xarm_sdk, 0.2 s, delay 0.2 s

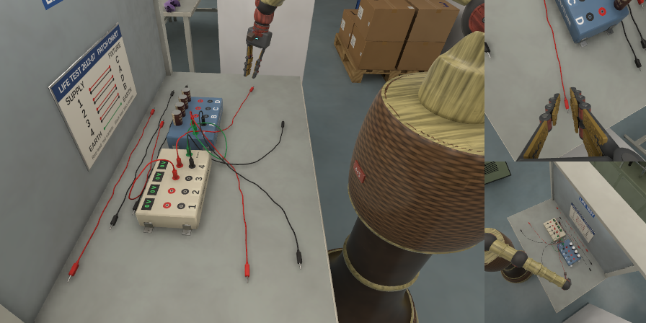R 397 -706 117, 19 6 -98, 83 -54 14, 22. Base. Camera 553 519 730, -7 -73 -68, -100 9 0
arm.set_servo_cartesian([397.5, -706.1, 116.7, 172.1, -8.7, 58.4])
arm.set_gripper_position(141)
base.move(0.0, 0.0, 0.0)

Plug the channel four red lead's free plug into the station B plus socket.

arm.set_servo_cartesian([381.5, -759.5, 85.6, 176.9, 2.9, 63.2])
